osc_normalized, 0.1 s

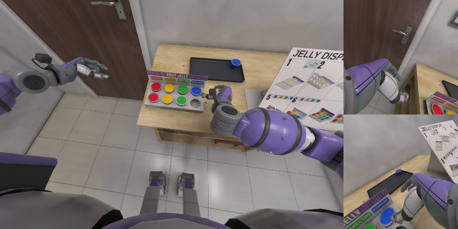R 466 -146 90, 66 39 -64, 52 -86 1, 43, tips 15 7 124, 15 87 125, 7 44 75, -10 40 66. L 496 308 142, 27 -74 -61, -91 -40 8, 22, tips 15 -21 124, 15 -73 125, 7 -43 74, -10 -41 66. Base. Head 3 65. Camera 143 4 504, 43 3 -90, 6 -100 0

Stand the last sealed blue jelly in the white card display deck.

[0.085, -0.108, -0.001, 0.002, -0.005, -0.061, 0.10, 0.000, 0.000, 0.000, 0.000, 0.000, 0.000, 0.000, 0.000, 0.000, 0.000, 0.000, 0.000, 0.000, 0.000, 0.000, 0.000, 0.000, 0.000, 0.53, 0.000, 0.000, 0.000, 0.000, 0.000, 0.000, 0.000, 0.000, 0.000, 0.000, 0.000, 0.000, 0.000, 0.000, 0.000, 0.000, 0.000]
